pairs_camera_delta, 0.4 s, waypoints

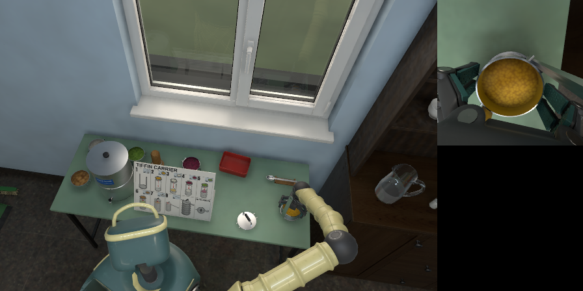R 398 349 1847, -4 57 82, 87 43 -25, 112. Base. Camera 1735, 4 -57 -82

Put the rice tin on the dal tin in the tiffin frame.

position x=+0 y=-6 z=-10 rotation rx=+0.1 ry=+0.3 rz=+0.4 | base forward=+0 left=+0 turn_left=+0.0
